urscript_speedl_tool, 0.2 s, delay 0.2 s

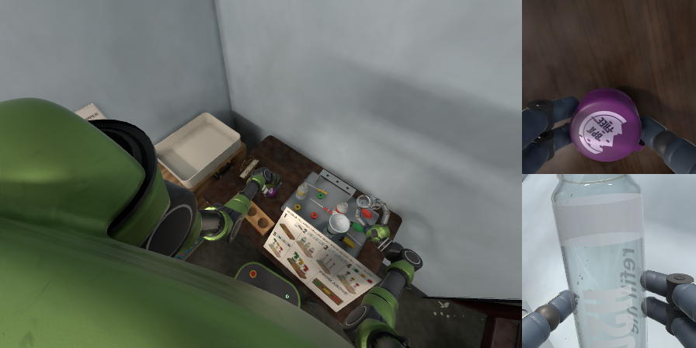R 451 752 310, -9 -27 96, 76 -64 -11, 48, tips 0 -33 145, 12 32 146, -12 32 146. L 61 1003 492, 0 100 0, 89 0 46, 43, tips 0 29 144, 12 -31 146, -12 -31 146. Base. Camera 1043, 0 86 52, 100 0 0

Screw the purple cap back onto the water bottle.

speedl(in_tool([0.000, 0.000, 0.000, 0.00, 0.00, 0.00]), a=5) # right
rq_move(186) # right
set_thumb([0.000, 0.000, 0.000]) # right
set_index([0.000, 0.000, 0.000]) # right
set_middle([0.000, 0.000, 0.000]) # right
speedl(in_tool([-0.005, 0.003, -0.001, 0.00, 0.00, 0.00]), a=5) # left
rq_move(199) # left
set_thumb([0.000, 0.000, 0.000]) # left
set_index([0.000, 0.000, 0.000]) # left
set_middle([0.000, 0.000, 0.000]) # left
set_base([0.000, 0.000, 0.00])
